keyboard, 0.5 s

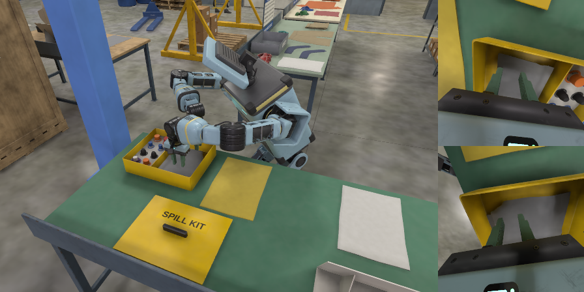R -118 883 1207, 0 100 1, -30 1 -95, 30. L -203 880 1064, 0 100 0, -92 -1 39, 36. Base. Camera 996, -1 59 81, 100 1 0

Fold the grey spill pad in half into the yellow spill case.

R> d6 f1 s4 e5 L> d1 f1 s2
